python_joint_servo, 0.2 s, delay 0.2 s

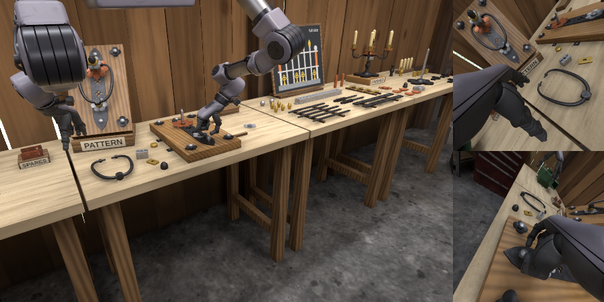R joints -44 22 118 59 -61 -82, 127 -241 885, 0 6 -100, 24 97 6, 4, tips 16 33 109, 22 60 110, 5 44 74, -11 40 66, -27 38 59. L joints -55 1 137 22 -51 -37, 160 220 974, 0 0 -100, -88 48 0, 96, tips 15 12 123, 26 -105 124, 5 -106 125, -16 -106 122, -40 -102 103. Torso joints 663. Base. Camera -822 250 1323, 77 -47 -43, -53 -85 -3
right.servo_j([-0.772, 0.390, 2.054, 1.032, -1.067, -1.439])
right.gripper.move(0.004)
right.move_thumb(0.016, 0.033, 0.109)
right.move_index(0.022, 0.060, 0.110)
right.move_middle(0.005, 0.044, 0.074)
right.move_ring(-0.011, 0.040, 0.066)
right.move_little(-0.027, 0.038, 0.059)
left.servo_j([-0.958, 0.014, 2.393, 0.383, -0.883, -0.648])
left.gripper.move(0.096)
left.move_thumb(0.015, 0.012, 0.123)
left.move_index(0.026, -0.105, 0.124)
left.move_middle(0.005, -0.106, 0.125)
left.move_ring(-0.016, -0.106, 0.122)
left.move_little(-0.040, -0.102, 0.103)
torso.move(0.663)
base.move(0.000, 0.000, 0.000)

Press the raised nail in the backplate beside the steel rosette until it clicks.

right.servo_j([-0.764, 0.376, 2.032, 1.028, -1.067, -1.458])
right.gripper.move(0.001)
right.move_thumb(0.016, 0.037, 0.109)
right.move_index(0.022, 0.055, 0.110)
right.move_middle(0.005, 0.044, 0.075)
right.move_ring(-0.012, 0.040, 0.066)
